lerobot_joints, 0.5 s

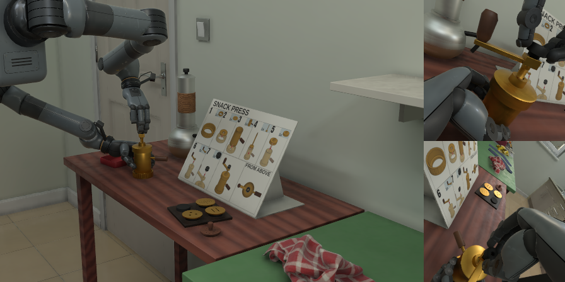R joints 79 31 -95 93 91 -102 -166, 483 -86 168, -1 0 -100, -42 -91 0, 19, tips 17 26 124, 25 62 125, 6 61 125, -13 40 67. L joints 21 28 -63 84 72 -3 32, 484 -82 42, -14 -87 -47, -99 16 0, 49, tips 17 -13 123, 26 -79 125, 6 -80 125, -14 -43 57. Torso joints 777. Base. Camera -669 -1480 616, 71 66 -27, 68 -73 0
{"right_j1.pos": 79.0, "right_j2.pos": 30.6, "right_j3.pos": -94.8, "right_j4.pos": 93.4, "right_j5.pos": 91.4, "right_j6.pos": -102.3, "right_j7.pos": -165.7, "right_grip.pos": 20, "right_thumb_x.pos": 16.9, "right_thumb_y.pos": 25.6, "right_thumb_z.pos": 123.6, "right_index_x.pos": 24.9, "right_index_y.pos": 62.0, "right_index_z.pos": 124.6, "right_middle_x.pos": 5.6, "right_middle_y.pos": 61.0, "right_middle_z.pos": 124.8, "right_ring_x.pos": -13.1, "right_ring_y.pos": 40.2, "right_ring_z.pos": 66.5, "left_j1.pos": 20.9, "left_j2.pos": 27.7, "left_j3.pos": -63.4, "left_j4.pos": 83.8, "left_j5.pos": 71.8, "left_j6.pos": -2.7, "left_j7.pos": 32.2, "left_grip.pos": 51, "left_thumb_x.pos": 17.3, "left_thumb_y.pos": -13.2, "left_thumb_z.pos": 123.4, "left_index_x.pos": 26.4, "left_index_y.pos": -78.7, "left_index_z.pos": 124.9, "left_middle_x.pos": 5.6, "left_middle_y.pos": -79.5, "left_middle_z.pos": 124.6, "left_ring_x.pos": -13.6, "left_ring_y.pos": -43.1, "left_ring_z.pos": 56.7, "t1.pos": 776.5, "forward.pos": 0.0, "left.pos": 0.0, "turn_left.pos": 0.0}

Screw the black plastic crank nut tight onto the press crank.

{"right_j1.pos": 77.1, "right_j2.pos": 30.0, "right_j3.pos": -92.2, "right_j4.pos": 89.0, "right_j5.pos": 95.5, "right_j6.pos": -102.4, "right_j7.pos": -158.1, "right_grip.pos": 0, "right_thumb_x.pos": 19.3, "right_thumb_y.pos": 49.8, "right_thumb_z.pos": 116.0, "right_index_x.pos": 23.6, "right_index_y.pos": 50.5, "right_index_z.pos": 120.8, "right_middle_x.pos": 5.6, "right_middle_y.pos": 50.4, "right_middle_z.pos": 119.5, "right_ring_x.pos": -13.1, "right_ring_y.pos": 40.2, "right_ring_z.pos": 63.5, "left_j1.pos": 21.0, "left_j2.pos": 27.7, "left_j3.pos": -63.4, "left_j4.pos": 83.7, "left_j5.pos": 72.0, "left_j6.pos": -2.7, "left_j7.pos": 32.3, "left_grip.pos": 36, "left_thumb_x.pos": 22.3, "left_thumb_y.pos": -56.2, "left_thumb_z.pos": 110.1, "left_index_x.pos": 25.5, "left_index_y.pos": -56.8, "left_index_z.pos": 120.7, "left_middle_x.pos": 5.6, "left_middle_y.pos": -56.7, "left_middle_z.pos": 118.3, "left_ring_x.pos": -13.5, "left_ring_y.pos": -43.2, "left_ring_z.pos": 56.7, "t1.pos": 776.5, "forward.pos": 0.0, "left.pos": 0.0, "turn_left.pos": 0.0}
